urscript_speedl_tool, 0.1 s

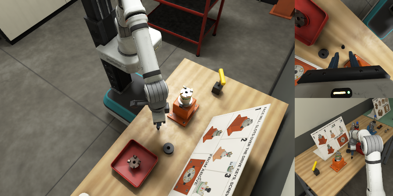R -12 764 374, 0 100 1, -11 -1 99, 32. Base. Camera 864, -7 84 54, 100 8 0

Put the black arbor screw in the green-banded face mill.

speedl(in_tool([0.004, -0.003, 0.021, 0.00, 0.00, 0.00]), a=5)
rq_move(181)
set_base([0.000, 0.000, 0.00])
